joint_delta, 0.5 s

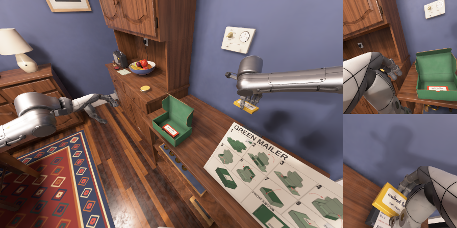R joints 97 67 -99 110 68 -89 115, 689 -355 1086, -7 -6 -100, 61 -79 0, 53, tips 13 15 134, 25 84 136, 7 84 136, -12 84 131. L joints 2 81 -2 135 67 -36 44, 559 312 1103, 22 -46 -86, -92 21 -34, 75, tips 11 -5 134, 25 -97 135, 6 -96 136, -11 -97 131. Torso joints 758. Base. Camera 154 -7 1465, 75 6 -66, 7 -100 -1

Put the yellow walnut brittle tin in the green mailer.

R546376537472564441549485t500519497i499491499m499494499r500498500 L499500501501499500501501t500500500i500500500m500500500r500500500 B500500500
